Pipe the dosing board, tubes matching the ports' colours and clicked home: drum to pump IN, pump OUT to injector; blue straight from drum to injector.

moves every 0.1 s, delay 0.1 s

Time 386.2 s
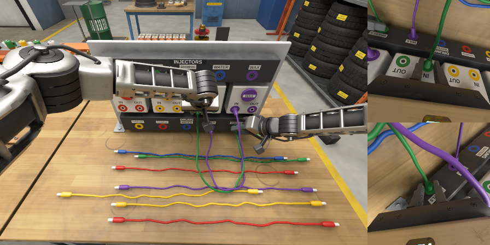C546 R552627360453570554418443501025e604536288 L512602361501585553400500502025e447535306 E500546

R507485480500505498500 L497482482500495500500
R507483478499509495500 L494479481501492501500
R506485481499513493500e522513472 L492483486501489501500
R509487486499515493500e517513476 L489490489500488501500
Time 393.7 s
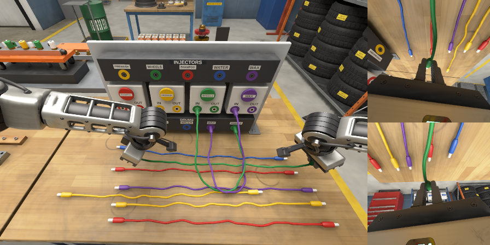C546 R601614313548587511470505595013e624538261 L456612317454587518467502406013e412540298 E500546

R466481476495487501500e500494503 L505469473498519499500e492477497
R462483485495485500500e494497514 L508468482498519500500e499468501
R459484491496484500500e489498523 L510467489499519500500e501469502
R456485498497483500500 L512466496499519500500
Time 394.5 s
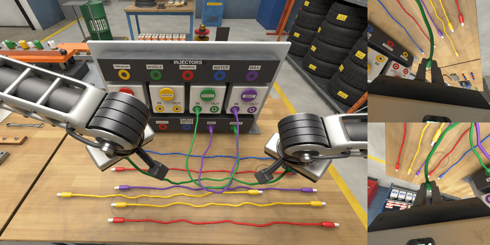C546 R569601305542588522433514573013e615536277 L463585306470588536423500436013e410521297 E500546

R457491516500481500500 L516469516500518500500
R460493519501480501500 L514471518501518501500
R463496521502480501500 L514474521502518501500
R468499525503481502500 L513479525502516500500
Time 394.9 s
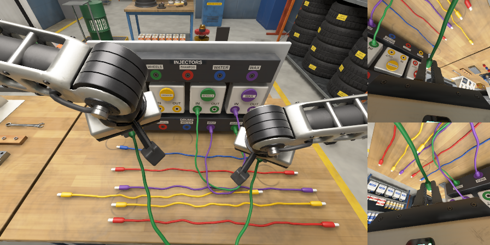C546 R551597311534588533415515551013e603535290 L470572313480588544409499460013e410513295 E500546

R474501528503481503500 L511484529502515500500
R482504532505481505500 L510490534502514500500
R487507536506482506500 L509495538503513499500
R488510541505484506500 L507500543503512499500
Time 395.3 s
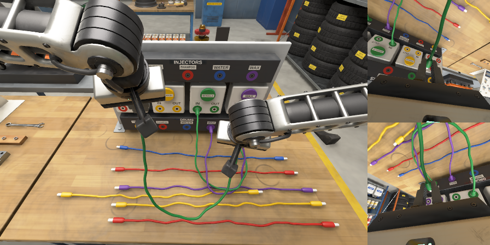C546 R539598325517587547403508522013e599535292 L475564327492586550401500484013e408512294 E500546

R485510545504485506500e498501501 L506503545503512500500
R482508544503489504500 L504506542501509500500
R481504541501493502500 L502507537500506500500
R485502535500497501500 L501506532500504500500
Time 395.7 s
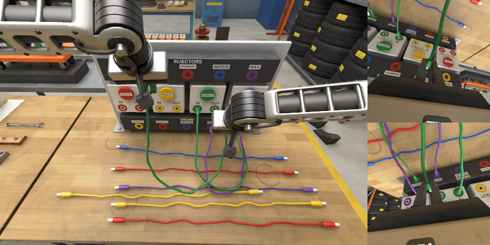C546 R532601344503585553400501504013e595535295 L477565345500585553400501498013e409516295 E500546

R491501529 L501504528
R497501520 L501502519
R500500511 L501500510
R500500504
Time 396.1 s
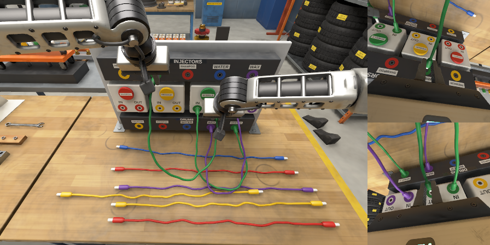C546 R528602355501585552400500502013e591535297 L478567355501585553400500501013e412517297 E500546

L500499501
hold
L500500500
hold
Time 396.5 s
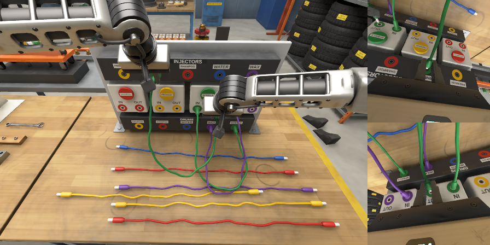C546 R528602355501585553400500502013e591535297 L478567356501585553400500501013e412517297 E500546

hold
hold
hold
hold
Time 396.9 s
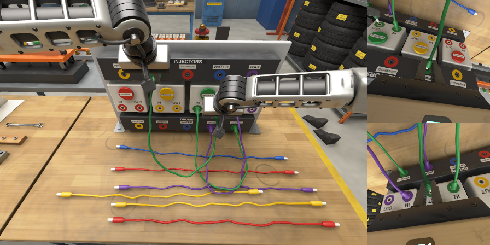C546 R528602355501585553400500502013e591535297 L478567356501585553400500501013e412517297 E500546

hold
hold
hold
R500500503500499500500 L500500503500501500500
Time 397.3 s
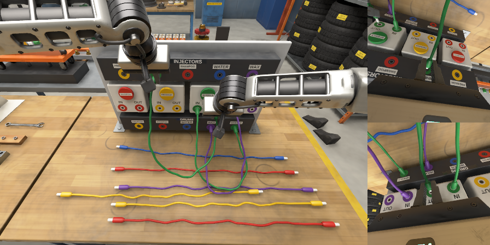C546 R528602355501585553400500502013e591535297 L478567356501585553400500501013e412517297 E500546

R500499506 L500501505501501501500
R500500507 L500501506
R499500507 L500500507
R500500509 L500500509
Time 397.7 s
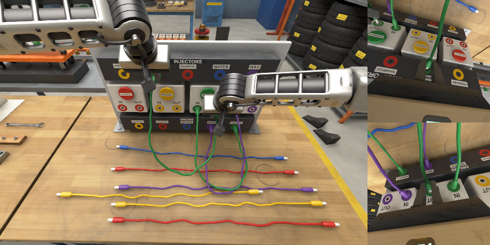C546 R528602357501585553400500501013e590535298 L478567358501584554400500502013e413518297 E500546

R500500511 L500500510
R501500509501500500500 L500500509
R501500508
hold
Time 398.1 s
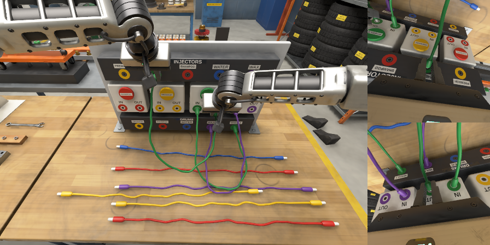C546 R528602360501585552400500501013e589535299 L478567361501585553400499502013e414518299 E500546

hold
R500499514502500500500 L500499512
R500499521503500500500 L500499519502500500500
R500499524505501500500 L499499522505501499500
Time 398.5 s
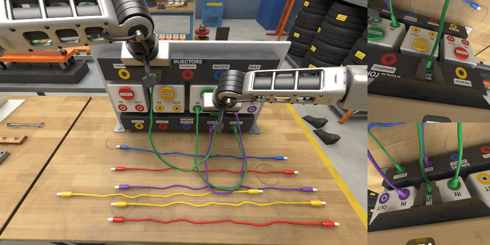C546 R528602361501586552400500501013e588536300 L478567363500586552400499502013e415518300 E500546

R500499526507501500500 L500499523507502499500
R501499525506498500500 L500499522505499499500
R502498524503495501500 L501498523503496499500
R501497525501499501500 L500498524501499499500
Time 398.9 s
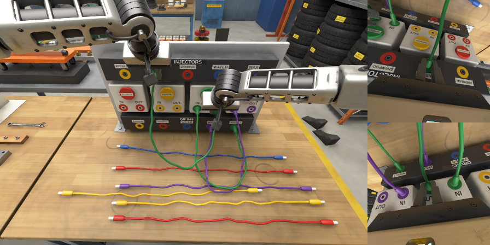C545 R528602364501585552400501500013e587536302 L478567365500585553400499501013e416519302 E500546

R500497523501503501500 L499497522501503499500
R500498512 L499499512503502499500
R500499502505500501500 L499500502505499499500
R500499500505499501500 L500500500
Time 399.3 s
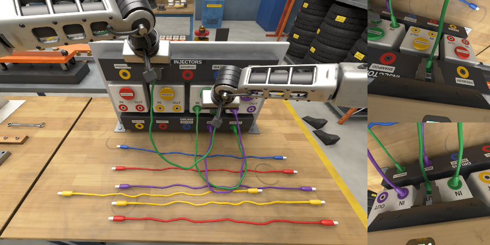C546 R528602362502587550400501502013e588535300 L478567363501586550400499503013e415518299 E500546

L500500500
R500499501
hold
R500499501501500500512 L499500500501500500512
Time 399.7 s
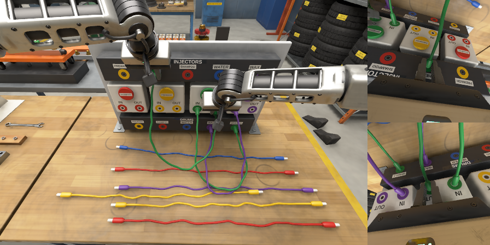C546 R528602361501585552400500501013e589535299 L478567362501585553400500502013e414518298 E500546

hold
L500500500
hold
hold
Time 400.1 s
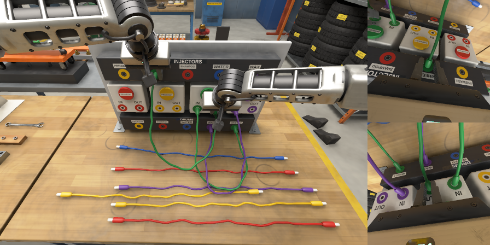C546 R528602361501585552400500501025e588535299 L478567362501585553400500502025e414518298 E500546

hold
R500499498 L500498498
R500492488500501500500 L499490489500499500500
R501483478500503500500 L498482479500496500500
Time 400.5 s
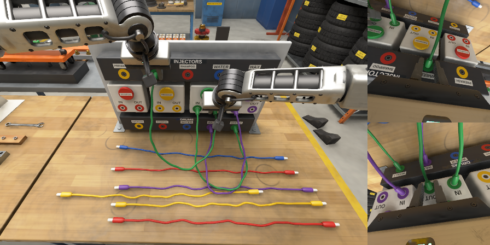C546 R528600359501585552400500502025e589535298 L478565360500585553400500502025e413517297 E500546

R503479473500507500500 L495480474500491500500
R506481474501511500500 L492483475501486499500
R512487479502513499500 L485493477501483499500
R519494484502514499500 L478503476502482499500
